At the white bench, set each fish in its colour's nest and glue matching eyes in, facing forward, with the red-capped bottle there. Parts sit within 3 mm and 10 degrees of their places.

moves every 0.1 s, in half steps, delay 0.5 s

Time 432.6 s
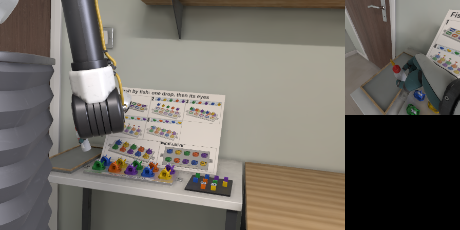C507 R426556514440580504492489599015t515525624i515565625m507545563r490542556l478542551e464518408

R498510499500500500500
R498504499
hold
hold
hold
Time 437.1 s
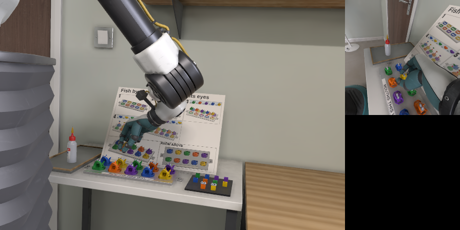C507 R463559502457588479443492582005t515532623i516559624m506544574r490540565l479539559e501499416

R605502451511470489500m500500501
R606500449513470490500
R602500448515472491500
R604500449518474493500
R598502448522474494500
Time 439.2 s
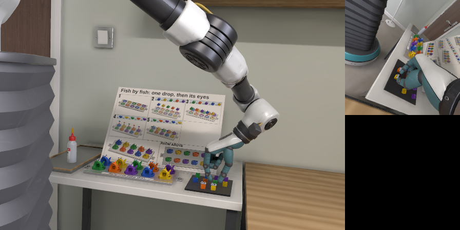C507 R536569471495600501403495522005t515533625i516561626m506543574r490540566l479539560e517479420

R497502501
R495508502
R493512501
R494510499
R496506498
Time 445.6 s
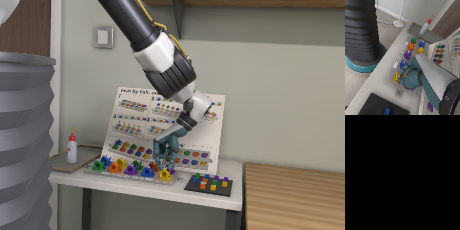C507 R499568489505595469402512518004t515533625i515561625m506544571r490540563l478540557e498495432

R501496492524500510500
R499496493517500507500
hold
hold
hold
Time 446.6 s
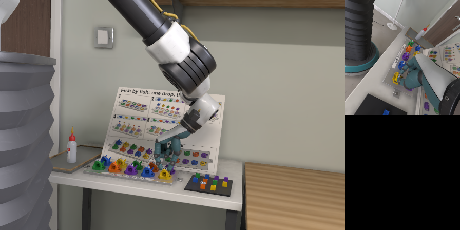C507 R499569489497599489402499519004t515533625i515561625m506544571r490540563l478540557e507491421

R502498494517500507500t500502499m500500499
R502498494515500506500t500501500i500499500m500500499
Rt500499500i500501500m500500501
Rt500497500i500503500m500500501
Rt500495500i500505500
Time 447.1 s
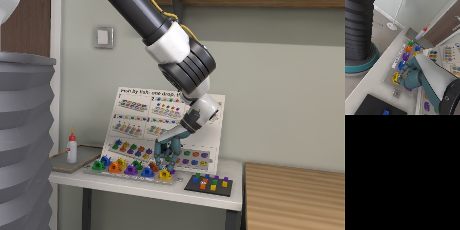C507 R499569489496599489402499519004t515533625i515561625m506544571r490540563l478540557e507491421

hold
Rm500500501r500500501l500500501
Rm500500502r500500502
hold
Rr500500502l500500501
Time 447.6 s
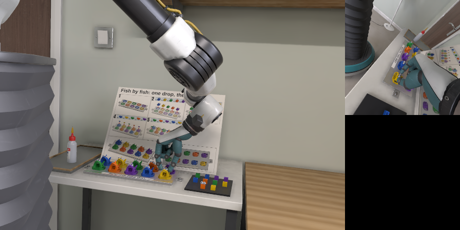C507 R499569488493600498402493519005t515532625i515561625m506544571r490540563l478540557e510489418

Rm500500501
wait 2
R498488499l501499501
R496480500498502499500t500494500i499505500
R482468506496508500500t500489500i499511500
R465462516491518501500
R441464527485530505500
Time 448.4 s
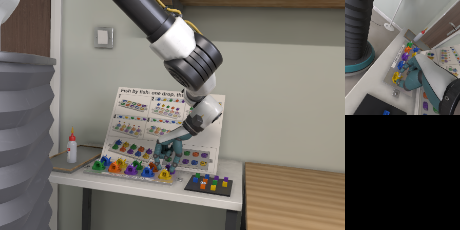C507 R499569489493600497402493519012t515528625i515566626m507544574r490540566l478540559e510489419

R420474535482540507500i500502500
R403482539479548513500
R396488541480554516500
R397492539482556521500
R397492539483556525500
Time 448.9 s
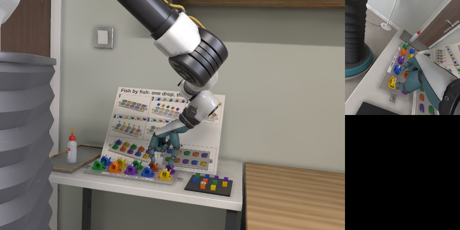C507 R495563490492599493404494527027t515518625i515576626m507544574r490540566l479539559e512487417

R403492535482554527500
R403492533483552530500
R408494528482550532500
R410494527481550533500
R414492524480548537500
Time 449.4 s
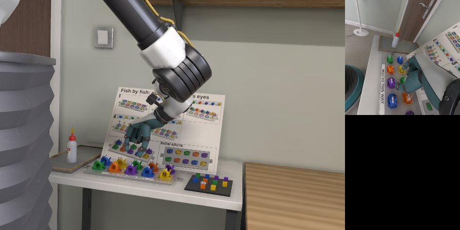C507 R470560500473595484426490567029t515517625i515577626m507544574r490540566l479539559e505495417

R416492523482546538500
R424492520482544538500
R429492518483540536500
R447494512486530529500
R464494509491520520500
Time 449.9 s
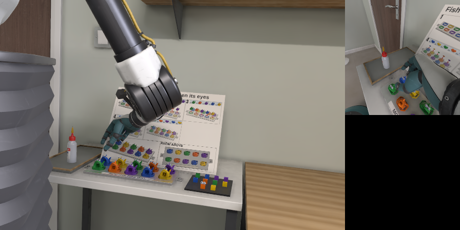C507 R448558508445583487462489592029t515517625i515577626m507544574r490540566l479539559e490507414

R481496503
hold
R498498499500500500500
hold
hold
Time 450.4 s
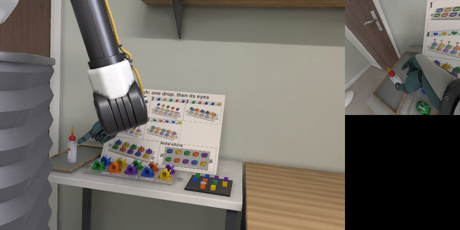C507 R427556513419558501501499600029t515517625i515577626m507544574r490540566l479539559e475515410

R494504499
R489512500
R480522500
R476530501
R474534500
R474532500
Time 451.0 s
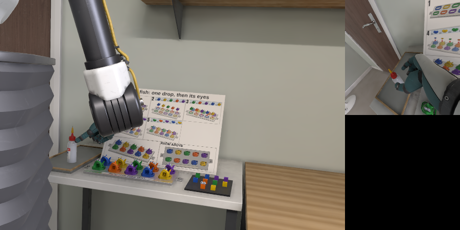C507 R426556514417556503503500600029t515517625i515577626m507544574r490540566l479539559e473515409

R480524500
R487514501
R494504499
R496500498
hold
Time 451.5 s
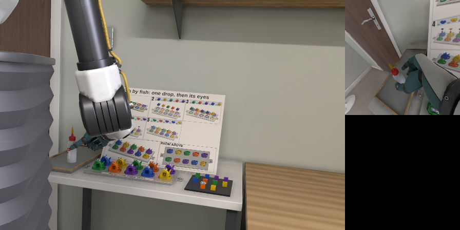C507 R421563514417556503503500600029t515517625i515577626m507544574r490540566l479539559e467517410

Rt500506500i500494500
hold
Rt500506500i500494500
Rt500505500i500494500
Rt500505500i500494500
Ri500494500
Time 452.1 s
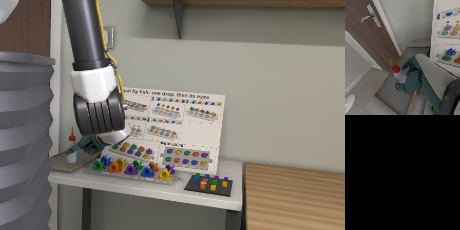C507 R419566514417556503503500600029t515517625i515577626m507544574r490540566l479539559e464517411

Rt500505500i500493500
Rt501504499i501495499
Rt501508497i502491497m500500497r500500497l500500498
Rt501510497i502490497l501500497
Rt500512497i501489497m500500497
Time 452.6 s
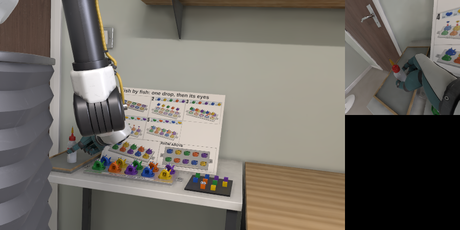C507 R419566514417556503503500600016t515525625i515568626m507544574r490540566l479539559e464517411

Rt501512498m500500497r500500497l501501497
Rm500500497r500500497
Rt501511498m500500497l500500498
Rm500500497r500500497l500500498
hold
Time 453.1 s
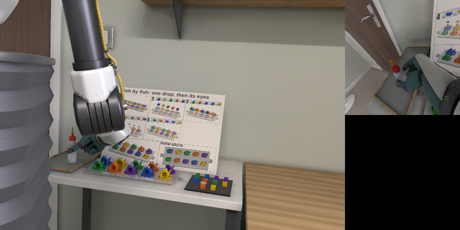C507 R419566514417556503503500600014t515526624i516566625m507544572r490540564l479539558e464517411

R498492499m500500497r500501497l500501498
R498484499
R501474498496504505500m500500497l500501498
R504464495488508512500m500501498r499501499
R509462493481514524500
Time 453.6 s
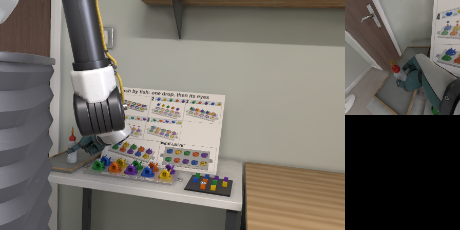C507 R419566514417556503503500600014t515526624i515566626m507544567r491540560l479540554e464517411

R514468488473520534500
R519476486465524542500m500500499r500501499l500501499
R520478484462524545500
R520480483460524544500
R519482482460524544500
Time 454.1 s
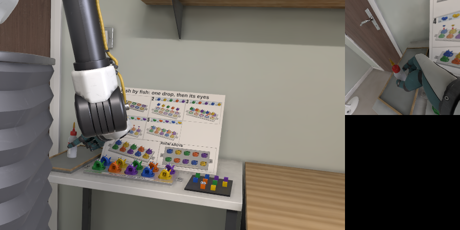C507 R420561514414552503507505600014t515526624i515566626m507544564r490541557l479541551e465517410

R520484483459524546500
R519486482460522544500
R519486482460520544500
R516486483460520544500
R516490483457522545500
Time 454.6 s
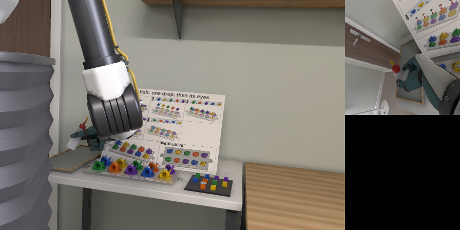C507 R424554510403520511519541589014t515526624i515566626m507545562r490542556l478542551e473516404

R513492484457522545500
R511496485459520546500
R508498486460520544500
R506502485460522544500
R505502487462522545500
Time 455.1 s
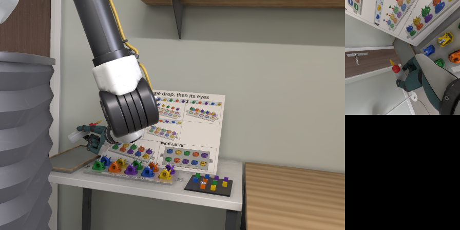C507 R429550507405489529511575565014t515526624i515566626m507545562r490542556l478542551e481513399

R505502487461522546500
R505502489461520546500
R503506488461520546500
R502506490461520546500
R504506491463520545500
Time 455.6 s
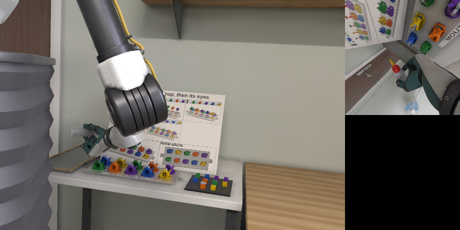C507 R433549503422469554486593534014t515526624i515566626m507545562r490542556l478542551e484511394

R504504491463520545500
R508508491468518541500
R513512490473514532500
R516516494482508521500
R512514497
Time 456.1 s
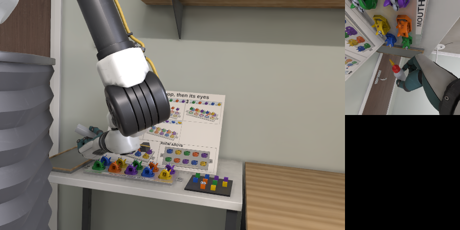C507 R436551502448465578452587508014t515526624i515566626m507545562r490542556l478542551e485510389

R507508499498500504500
R503502499
hold
R497498501
hold
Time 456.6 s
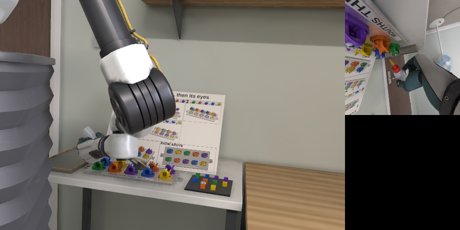C507 R440554500468473591429571497014t515526624i515566626m507545562r490542556l478542551e488509387

hold
R503498499
R507498499
R510500498
R510502498
R505506498
R500508500
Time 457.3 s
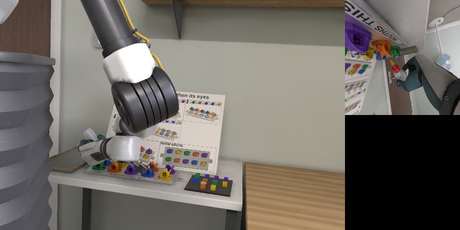C507 R441555499468472591429570496014t515526624i515566626m507545562r490542556l478542551e489508388

R497506501
R497504501
hold
hold
hold
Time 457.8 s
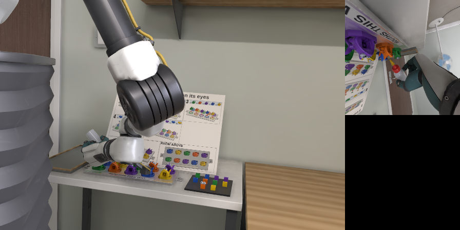C507 R444556499468472591429570496014t515526624i515566626m507545562r490542556l478542551e491507389

hold
hold
R497500501
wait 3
R495490502
R492482503501500498500
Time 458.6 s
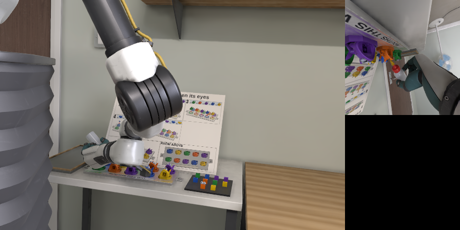C507 R444558499468472591429570496014t515526624i515566626m507545562r490542556l478542551e490507389

R487476505508496491500
R484474506515492480500
R481476509526488470500
R480480511534486460500
R479484515538484455500
R479486515539482454500
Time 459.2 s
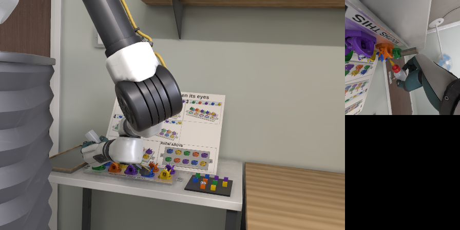C507 R443557499468472591429570497014t515526624i515566626m507545562r490542556l478542551e490507389

R481486514539480454500
R481486514539480454500
R481488514539482454500
R481488514541482454500
R480490516542480453500
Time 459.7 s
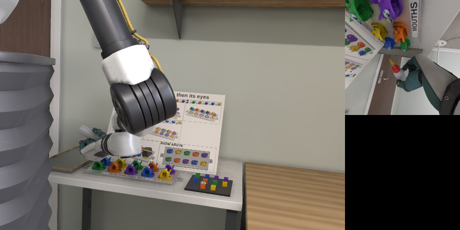C507 R438551501447463576454588511014t515526624i515566626m507545562r490542556l478542551e488509389

R482492516539480454500
R480494517539480454500
R480498516539480454500
R480500517541480454500
R480504517541480454500
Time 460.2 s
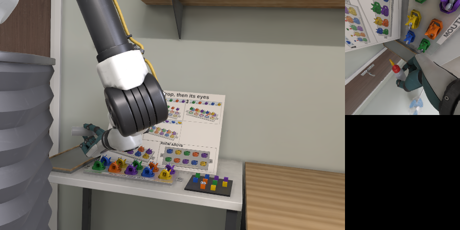C507 R432549503421467552487591539014t515526624i515566626m507545562r490542556l478542551e484511393

R479504519541480454500
R479506519539478454500
R479508519539478454500
R479510519539478454500
R480512517538478455500
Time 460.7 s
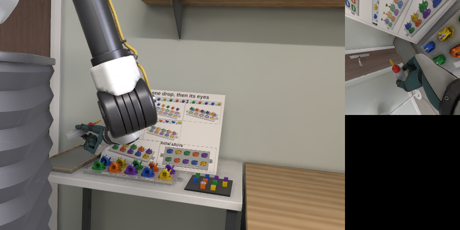C507 R427549507404489527512571569014t515526624i515566626m507545562r490542556l478542551e480513398

R480512516539476454500
R481514514537476455500
R484518513535476458500
R486524512527480466500
R489530506520486474500
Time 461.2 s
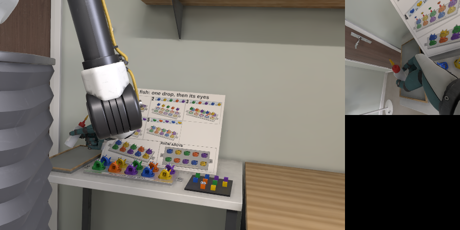C507 R422553511403523510518536592014t515526624i515566626m507545562r490542556l478542551e473516404

R492528503511492485500
R498522499
hold
R498502499
hold
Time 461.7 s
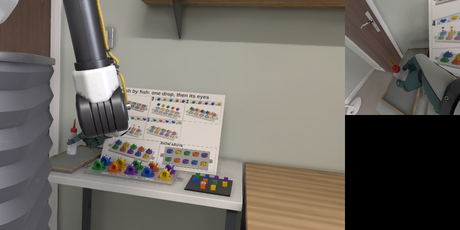C507 R419560514415553503506503600014t515526624i515566626m507545562r490542556l478542551e466517409

hold
R498496499
hold
hold
R501496498
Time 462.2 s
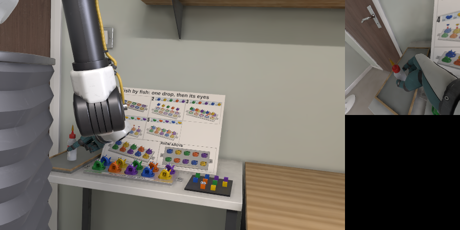C507 R419564514417556503503500600014t515526624i515566626m507545562r490542556l478542551e464517411

hold
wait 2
R498500499
R498502499
R498504499
R498506499
